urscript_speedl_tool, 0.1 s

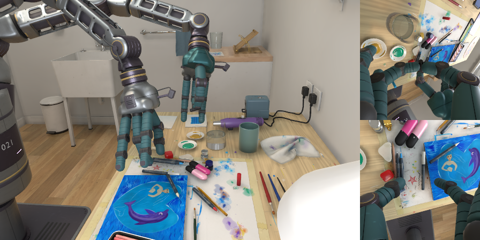R -105 447 806, 21 94 -26, -25 -21 -94, 79, tips 0 -55 232, 37 161 210, 0 52 235, -37 164 207. L 48 354 962, -8 79 -61, 11 -60 -79, 3, tips 0 19 208, 37 -124 232, 0 -13 212, -37 -124 232. Camera 514, -2 38 92, 100 4 0

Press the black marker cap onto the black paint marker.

speedl(in_tool([-0.005, 0.002, 0.025, 0.00, 0.00, 0.00]), a=5) # right
rq_move(155) # right
set_thumb([0.000, 0.000, 0.000]) # right
set_index([0.000, 0.000, 0.000]) # right
set_middle([0.000, 0.000, 0.000]) # right
set_ring([0.000, 0.000, 0.000]) # right
speedl(in_tool([0.000, 0.000, 0.000, 0.00, 0.00, 0.00]), a=5) # left
rq_move(255) # left
set_thumb([0.000, 0.000, 0.000]) # left
set_index([0.000, 0.000, 0.000]) # left
set_middle([0.000, 0.000, 0.000]) # left
set_ring([0.000, 0.000, 0.000]) # left
